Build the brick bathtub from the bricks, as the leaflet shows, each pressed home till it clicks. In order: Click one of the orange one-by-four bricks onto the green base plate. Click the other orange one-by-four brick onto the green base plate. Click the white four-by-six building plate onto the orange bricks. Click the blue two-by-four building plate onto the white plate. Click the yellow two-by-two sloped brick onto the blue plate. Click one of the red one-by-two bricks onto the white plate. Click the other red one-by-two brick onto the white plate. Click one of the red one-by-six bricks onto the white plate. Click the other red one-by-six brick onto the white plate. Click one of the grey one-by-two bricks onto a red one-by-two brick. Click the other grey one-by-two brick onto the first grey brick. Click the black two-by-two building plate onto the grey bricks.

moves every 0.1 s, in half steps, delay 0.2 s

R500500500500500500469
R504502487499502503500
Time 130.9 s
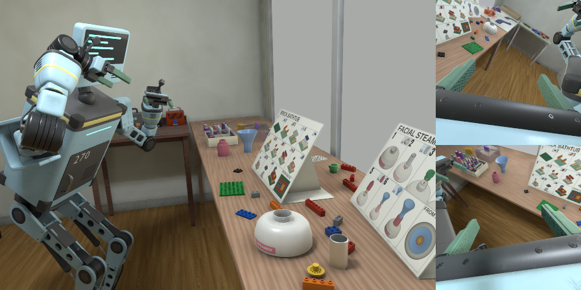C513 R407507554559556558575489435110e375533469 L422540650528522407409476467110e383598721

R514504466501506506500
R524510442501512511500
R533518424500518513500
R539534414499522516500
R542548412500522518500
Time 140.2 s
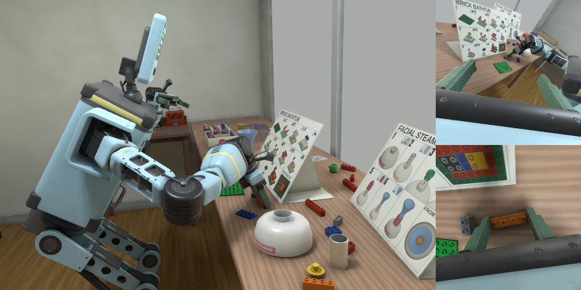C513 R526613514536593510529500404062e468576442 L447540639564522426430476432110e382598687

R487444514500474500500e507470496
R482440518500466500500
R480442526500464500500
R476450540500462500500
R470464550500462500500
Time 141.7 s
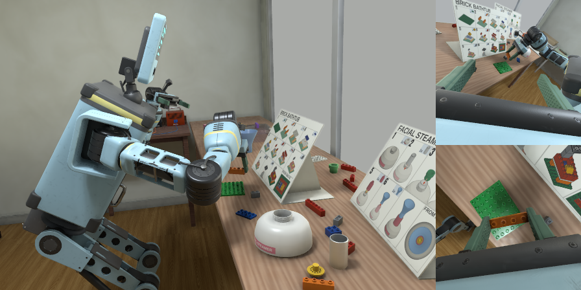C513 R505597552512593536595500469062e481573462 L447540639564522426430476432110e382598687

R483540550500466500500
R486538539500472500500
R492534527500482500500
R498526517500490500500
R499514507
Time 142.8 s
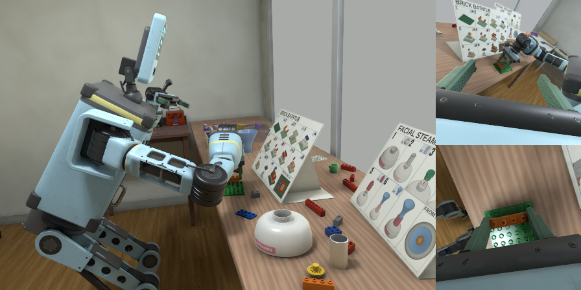C513 R500609565501593538600500498062e483579472 L447540639564522426430476432110e382598687

R499508498
R500506500
R500502500
hold
hold
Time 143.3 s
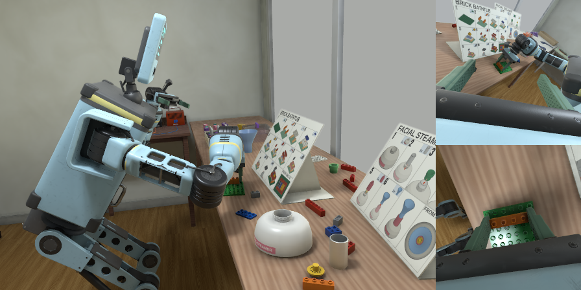C513 R500611565500593538600501499062e482580472 L447540639564522426430476432110e382598687

R500504500
R498508501498500501500
R500510500
R500514500e502498499
R500518500
R499518498
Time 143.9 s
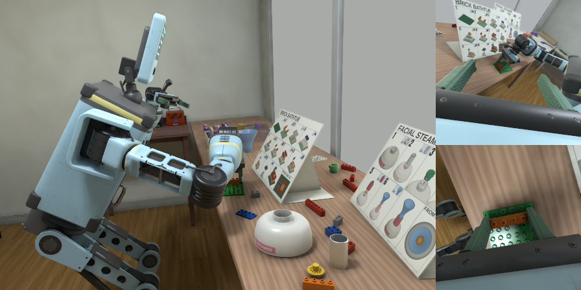C513 R500612565500593538600501499062e482580472 L447540639564522426430476432110e382598687

R499518498
R499518498496500502500
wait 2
R499508498
R499502498496500502510
R500500500496500502509
R500498500
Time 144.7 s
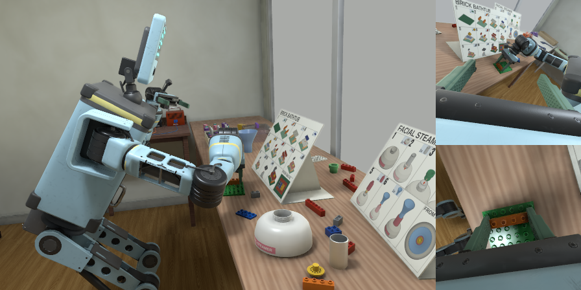C513 R500612565500593537600500499063e483579472 L447540639564522426430476432110e382598687

R500498500500500500500
R500496500
R500480500
R501462497
R503452485500508500500
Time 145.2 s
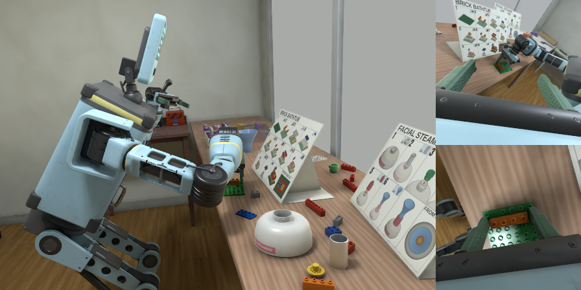C513 R500612565500593537600501499071e483579472 L447540639564522426430476432110e382598687

R507454467501516502500
R516454440503524501500
R522456416502530499460
R522462405500534500500
R524466399501534502500
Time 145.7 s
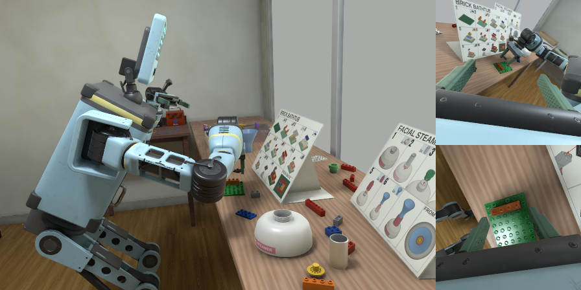C513 R503598555505593537599501485071e481572462 L447540639564522426430476432110e382598687

R524470395503534501500
R523474393502534499500
R523476393500534500500
R522478396500534500500
R523480393500534500500
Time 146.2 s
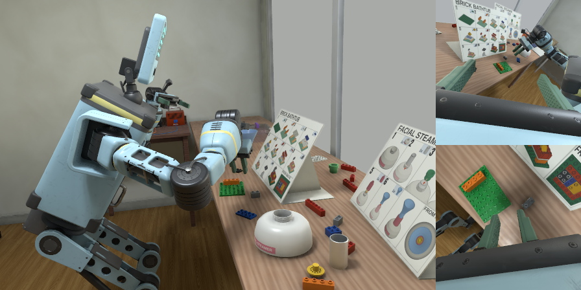C513 R510590527517592535589501454031e469567441 L447540639564522426430476432110e382598687

R523482393500534500500e443470444
R525484392500534500500
R524486390500534500500
R524490390500534500500
R524490390500534500500
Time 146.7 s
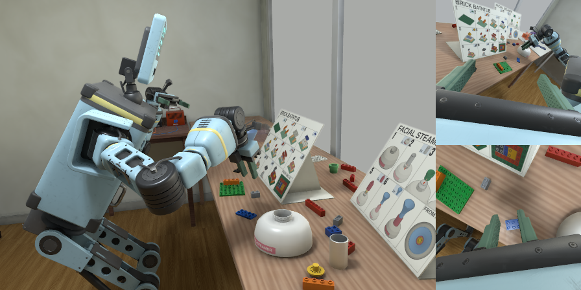C513 R516585498527592528569502428031e453560425 L447540639564522426430476432110e382598687

R523494393500534500500
R525498392499534498500
R526502389499534498500
R526504389500534500500
R525508392498534501500
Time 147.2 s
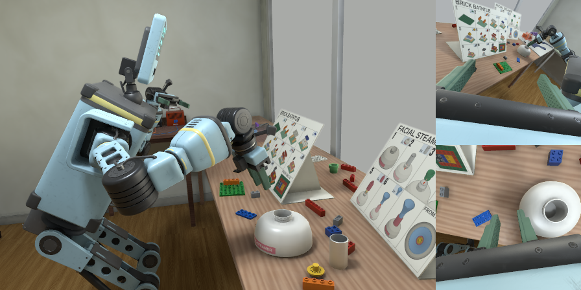C513 R522583471534592519546502411031e442556419 L447540639564522426430476432110e382598687

R527514391498534501500
R528520395498534501500
R527526396498534501500
R528532397498534501500
R528538399497534499500
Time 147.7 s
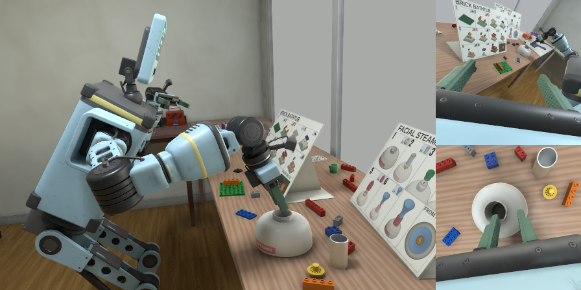C513 R530586441538592507515501401031e437555416 L447540639564522426430476432110e382598687

R529544404497532499500e514508506
R528550411498532501500e523510510
R524550422498530501500
R520550440498524501500
R514542461500516500500
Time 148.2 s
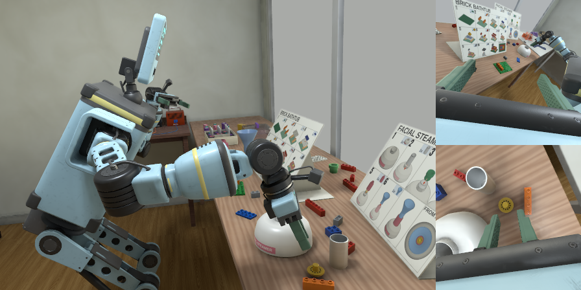C513 R538599411537593493480500402031e442558419 L447540639564522426430476432110e382598687

R509530477500510500500
R506516490
hold
R500500500
hold
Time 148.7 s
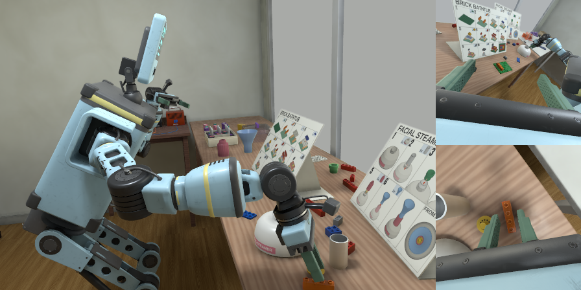C513 R541607403535593489470500405031e445561420 L447540639564522426430476432110e382598687

hold
hold
R501506502
R501514502
R501522502497500499500
R500524500
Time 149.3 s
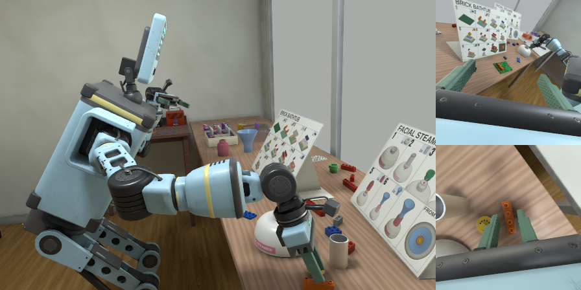C513 R541608403536593489470500405031e445561420 L447540639564522426430476432110e382598687

R498520501
R500514500
hold
hold
R500500500500500500469
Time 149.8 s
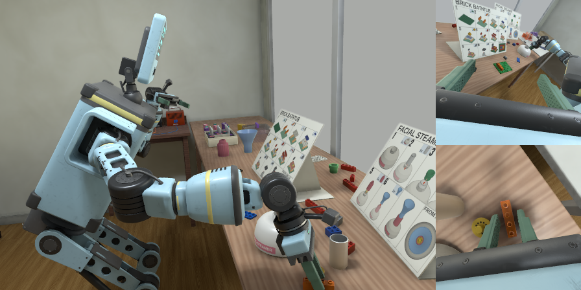C513 R541613404536592488470499405031e444562420 L447540639564522426430476432110e382598687

hold
hold
hold
R499498503 L502502504
R497482508 L511508517502494504500
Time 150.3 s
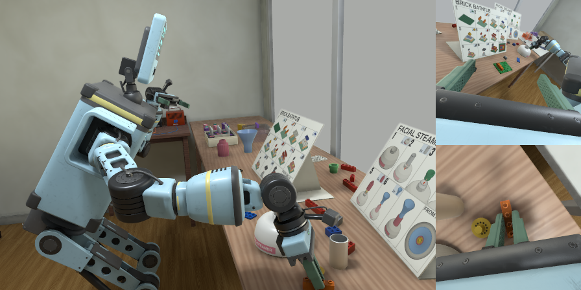C513 R541613404536592488470499405014e444562420 L447540639564522426430476432110e382598687

R494464519500498500500 L523516531505488509500
R490448537500490500500 L536528547506482512500
R489438556500482500500 L543540556510478515500
R484434569502476499500 L548548561511474517500
R483436579503474501500 L550554557510472519500
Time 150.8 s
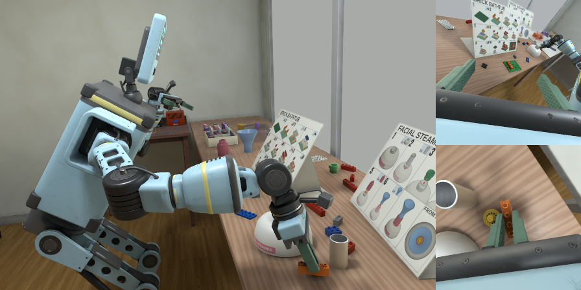C513 R539604410537592489475499403014e442560419 L453545647569530434439474425110e381597688

R482440586501472502500 L550558553510470519500
R483446592500472500500 L548556552511468517500
R482454595500474500500 L546556548511468517500
R483462597503474501500 L544554545509470518500
R483476601503472501500 L545554542509470518500
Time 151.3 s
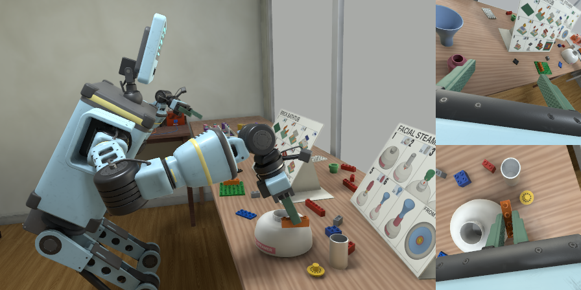C513 R534588432539592499499499400014e440556418 L467560662577548458466474409110e376594689

R482486604500472500500e514500506 L544554540509470518500
R482500604500472500500 L540550538509470518500
R485510605501472502500 L537548537509470518500
R489522603501474502500 L535542532508474516500
R489530603501472502500 L529536525506476512500
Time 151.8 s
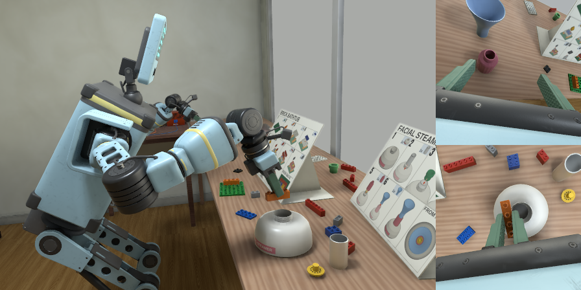C513 R529583461537592509525499403014e444556419 L478575673576563484497480402110e375586694

R489534600500472500500 L519526519505482509500
R489536596500474500500 L514518513504488507500
R492534588501476502500
R493532573501478502500 L503502501
R495524555500484500500 L500500500
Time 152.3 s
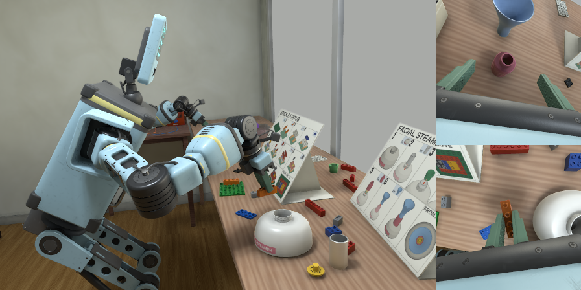C513 R526592488533593518549499413014e454563426 L484583678570571500515485402110e378576698

R497516538500490500500
R499510519500494500500
hold
R500500500
hold
